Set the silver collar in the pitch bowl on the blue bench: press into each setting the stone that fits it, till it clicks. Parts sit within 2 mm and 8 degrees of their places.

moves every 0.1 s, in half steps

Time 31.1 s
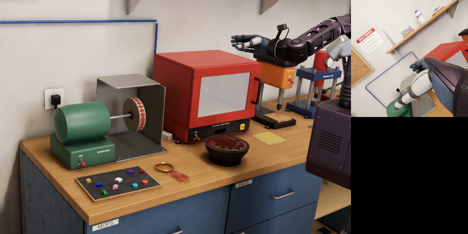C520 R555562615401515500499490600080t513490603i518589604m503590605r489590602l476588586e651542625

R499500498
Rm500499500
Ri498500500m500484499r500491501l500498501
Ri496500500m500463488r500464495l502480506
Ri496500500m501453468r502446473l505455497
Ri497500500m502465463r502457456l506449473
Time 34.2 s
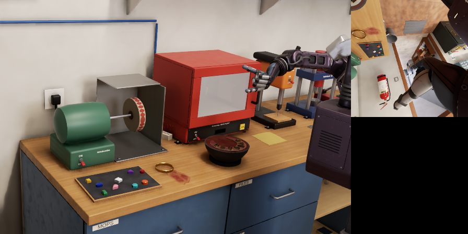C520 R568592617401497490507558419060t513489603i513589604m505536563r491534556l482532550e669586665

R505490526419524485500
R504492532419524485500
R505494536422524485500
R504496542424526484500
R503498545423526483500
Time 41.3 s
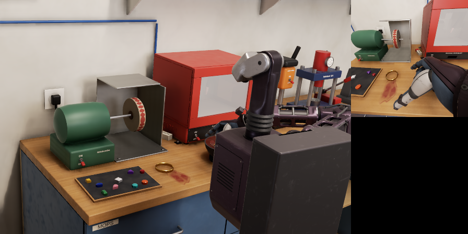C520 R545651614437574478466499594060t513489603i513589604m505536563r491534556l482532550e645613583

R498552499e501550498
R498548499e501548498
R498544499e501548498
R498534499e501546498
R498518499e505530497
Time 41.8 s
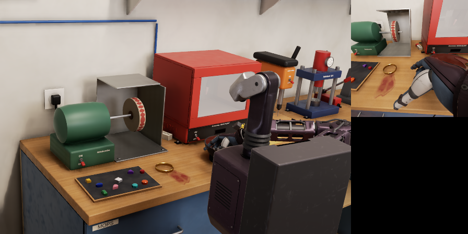C520 R545663614437574478466499594060t513489603i513589604m505536563r491534556l482532550e645626583

hold
hold
hold
hold
R495488496t500502501i500498501
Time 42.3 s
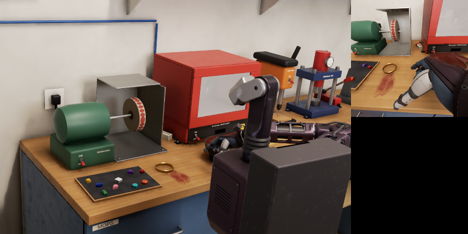C520 R545664614437574478466500594060t513489603i513589604m505536563r491534556l482532550e645627583

R489472494501502498500t500512501i500489501
R478452489501504498500
R464438484501508496500t500513500i500487500
R444434474501512493500t500511500i500488500
R423440465502516491500t500512500i500487500e422424542
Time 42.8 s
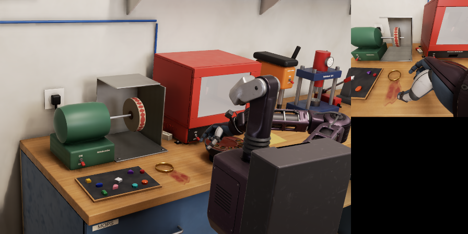C520 R536650610438577482473500596033t513507605i513570605m505536563r491534556l482532550e639620587

R407458459503518490500t500513500i500487500e393416544
R398476454503520490500t500510500i500495500e370418541
R393492453502522488500i500496500e354428532
R395496455500522490500t501506499i501490498m500500499r500500499l501500499e347436519
R409500459500520490500t500501500i500498500l501500500e362450503
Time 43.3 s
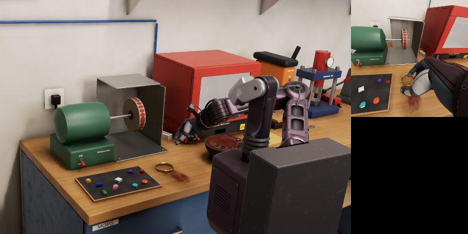C520 R513646600444582494489500599016t513519604i513559605m505536562r491534556l482532550e605600596

R426500464501516493500t501511498i501489498m500500499r500500498l501501499e387454487
R448500475501512496500t499499500i499503501m500500501r501500500l500501500e420462481
R467498483500508497500m500500501r500500501e448472481
R482498490t499494501i499506501r500500501l500500501e473484488
Re488494495
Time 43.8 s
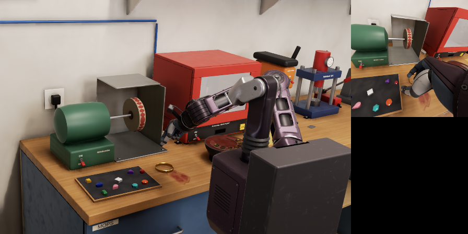C520 R500646595447585499499500600015t512520604i513559605m505536563r492534556l482533550e586591592

R497500497501500498500
hold
hold
hold
R486500489500494500500t501497500i500504500
R468502479500488497500
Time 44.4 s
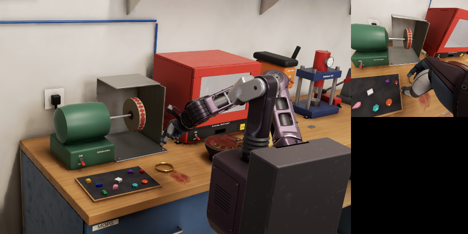C520 R499646594447585499498500600017t512518605i513560605m505536563r492534556l482533550e584591592

R450510466501482493500t500497500
R435522456500478490500
R424536450500472490500e424514489
R415548446503468490500e415522487
R414554444503466490500e412530484
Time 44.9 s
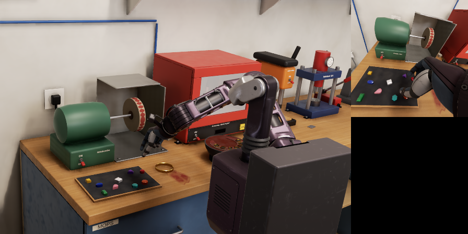C520 R483653584456589489476500597022t513515605i513563605m505536563r492534556l482533550e567594590

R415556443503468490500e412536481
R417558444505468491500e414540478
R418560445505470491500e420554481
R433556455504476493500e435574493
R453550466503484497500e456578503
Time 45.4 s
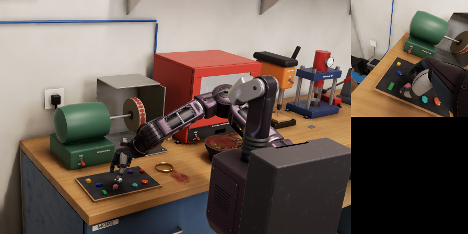C520 R463668570468593482452501588022t513515605i513563605m505536563r492534556l482533550e547606585

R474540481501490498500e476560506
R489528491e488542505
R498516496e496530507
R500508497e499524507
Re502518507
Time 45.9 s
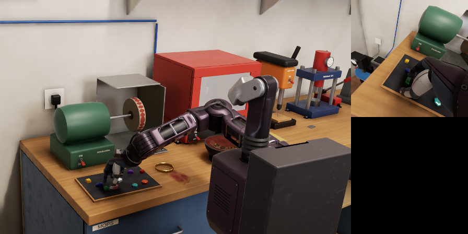C520 R459675568470593481448501585022t513515605i513563605m505536563r492534556l482533550e543617587

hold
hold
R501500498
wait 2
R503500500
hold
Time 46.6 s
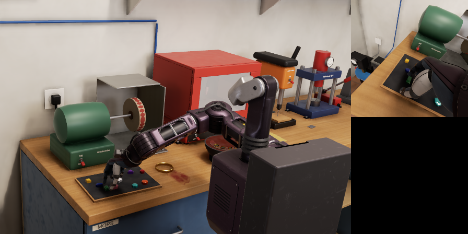C520 R459675568470593481448501585022t513515605i513563605m505536563r492534556l482533550e543619588

hold
hold
R493490505500500503500t500504500i500496500e502520507
R486482514499498504500t500506499i500495499m500500499r500500499l500500499e508526512
R475480531496498507500t500503500i500497500m500500499r500500499e505524509
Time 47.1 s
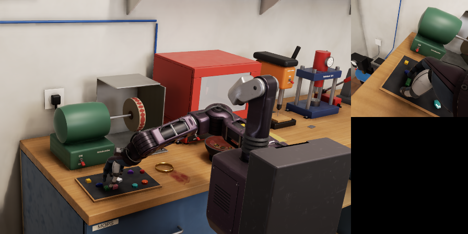C520 R459674568469593481448500585019t513517605i513561605m505536563r492534556l482533550e544622589

R465480546495496509500t500505499i500496499e505516507
R452488559493496512500t500499500i500501500m500500501e500518503
R446498565491496514500t500504499i500496499m500501500e496540502
R453508557493496512500t500498501i500501501m500500501r500500501l500500501e494554501
R464516543495496509500
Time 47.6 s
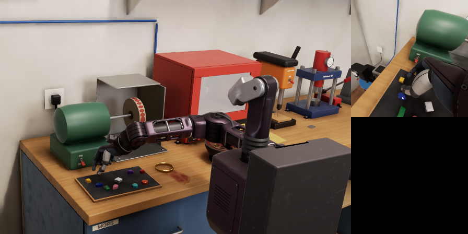C520 R447671583461588473445501583013t513522604i513558605m505537562r492534555l482533550e544630590

R478518523498498506500
R492518506t500499500
R500512500
R501508498
hold
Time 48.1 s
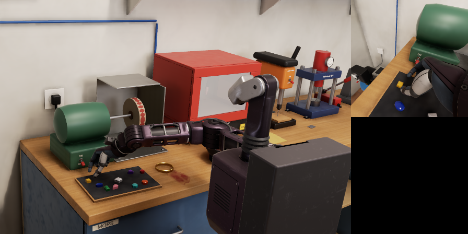C520 R444675587459587472444500583016t513519605i513560606m505536563r492534556l482533550e543634589

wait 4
R500498497
hold
R500498497
hold
hold
R498500496
R497502495
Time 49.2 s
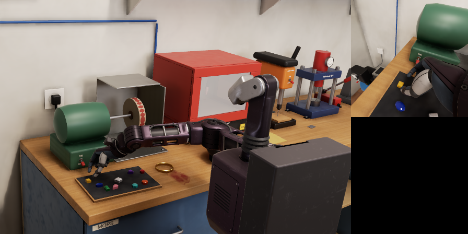C520 R443675586459587472444500583016t513519605i513560606m505536563r492534556l482533550e542634589

R495506493
R494506492e492524494
R492506494
R492508494
R494508495
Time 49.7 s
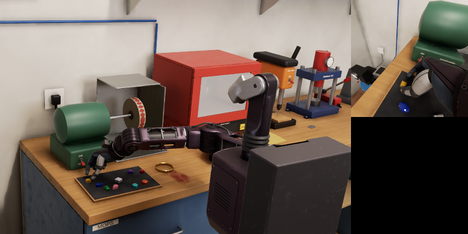C520 R442677585459587472444500583016t513519605i513560606m505536563r492534556l482533550e541638587

R495508493
R495508493
R497508495
R498508496
R500510497
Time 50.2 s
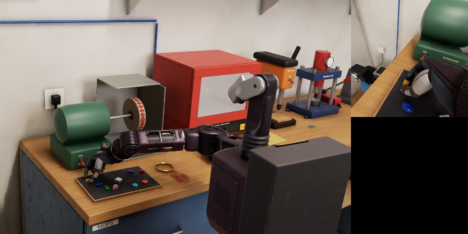C520 R441680584459587472444500583016t513519605i513560606m505536563r492534556l482533550e540639586

R501510498
R501510498
R500498497
R500498497
hold
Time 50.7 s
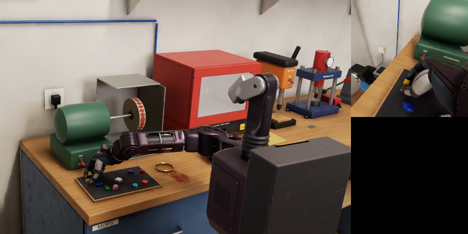C520 R441680584459587472444500583016t513519605i513560606m505536563r492534556l482533550e539640586

hold
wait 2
R500500500
Rt500505500i500494500
R501502498
Rt500505500i500494500
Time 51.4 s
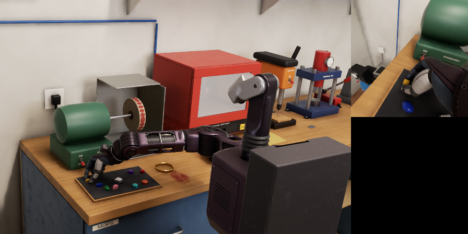C520 R441680584459587472444500583010t513523605i513555606m505536563r492534556l482533550e540640586

R501502498500498500500t499505500i500493500
Rt499504500i500493500
Rt499505500i500492499
R500502497t500505500i501491499
Rt500505498i501493498m500500499r500500499l501500499
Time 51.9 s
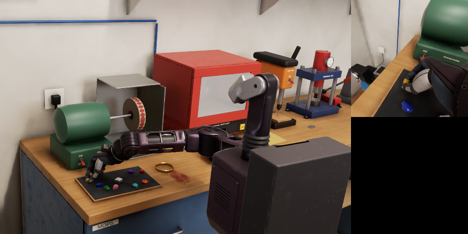C520 R441680585459587472443500582004t513526605i513549607m505536563r492534556l482533550e540640586

Rt500509497i502490496m500500497r500500497l500500498
Rl501500498
Rt500509497i501492497m500500497l500500498
R500498497m500500497r500500498l501500498
R500492497
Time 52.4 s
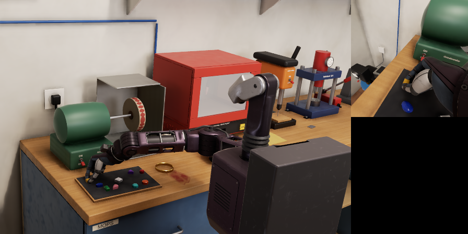C520 R441680585459587472443500582004t513526604i513549606m505536558r492534552l482533547e540640586

R500484497t500507498i501493498m500500497r500500498l500500498
R500478497t500505499i501495499r500500498
R501476498r500501499l500501499
R501480498i501494498
R501488498t501506499m500500501
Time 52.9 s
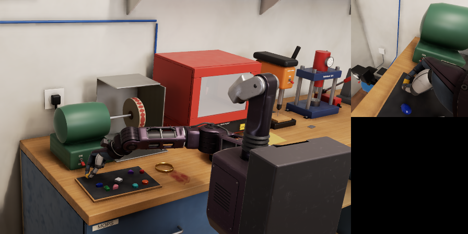C520 R441676585459587472443500582004t512526605i513549606m505537556r492534551l482534546e540638587

hold
hold
hold
R509488502500504500500
R522474508500508500500
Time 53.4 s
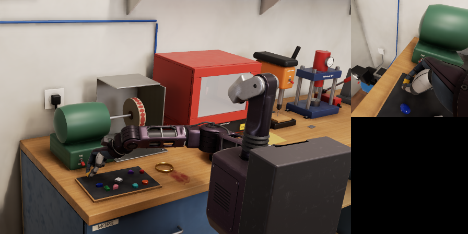C520 R442674585459587472445500583004t513526605i513549606m505537557r492535551l482534546e540637587

R540460515500512500500
R556454523500516500500
R573452531500520500500
R586452537500524500500e569466542
R592458540500524500500e575462538
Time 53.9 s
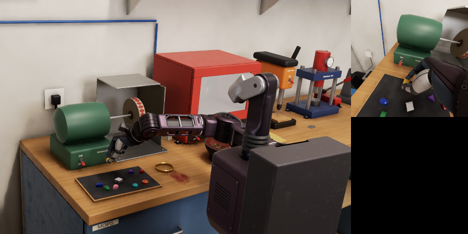C520 R459663593454586480460500591004t513526605i513549606m505537557r492535551l482534546e553631596

R595466542500526500500t501508498e578456534
R598474542500526500500i501493498m500500499r500500499e582444526
R599478543501526498500t501509497i501492497l500500499e584426518
R599484543500526497500m500501498r500501498e582436511
R601486544500528497500l500500499e584440505
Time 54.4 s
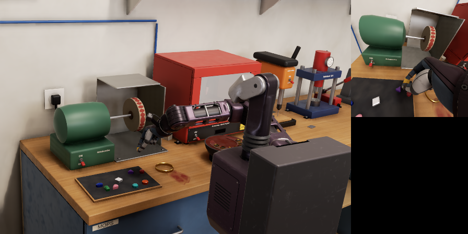C520 R481657604451586490479499598004t513527604i513549606m505537556r492535549l482534545e574617602

R601492544498528499500t501508498e584456502
R601496544498526499500m500500499e581462497
R601498544498526499500e580470494
R599498543501526498500e577470488
R598500542501526498500e577482488
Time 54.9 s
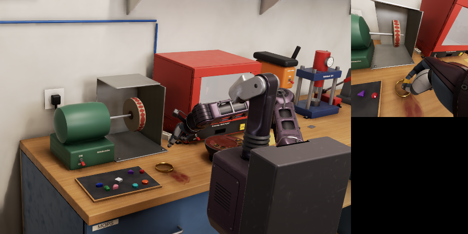C520 R510656617450586503505500600004t513526604i513549606m505538555r492535549l482534544e595607601

R599500543501526498500e580496488
R601500544500528497500t500507498i501493498
R598500545498526499500t501505499i501495499m500500501
R596500543500526500500r500500501l500500501
R598500545501526498500m500499502e575518479
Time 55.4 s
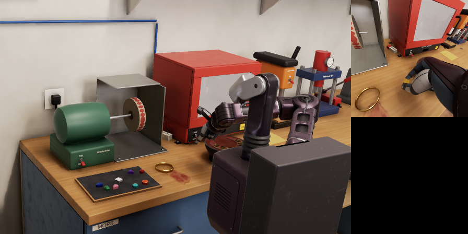C520 R536656630452586514528500596004t513526605i513550606m505537555r492535549l482534545e616610598

R598500542501524498500r500499502e570518475
R593502541501522498500e569522474
R580508535500516500500e556526476
R562514528500510500500e543520479
R537516518500506500500e526518488
